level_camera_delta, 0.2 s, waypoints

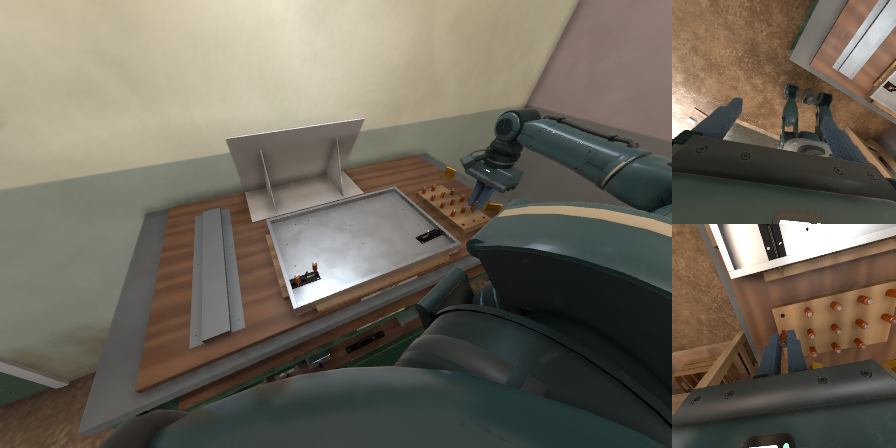R 388 371 498, 1 100 0, -41 0 91, 10. L -384 111 -4, 0 100 0, 78 0 63, 110. Base. Head -39 42. Camera 483, 0 67 74, 100 0 0

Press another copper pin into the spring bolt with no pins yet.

R458499482499500500490 L500500500 B500500500 E501499
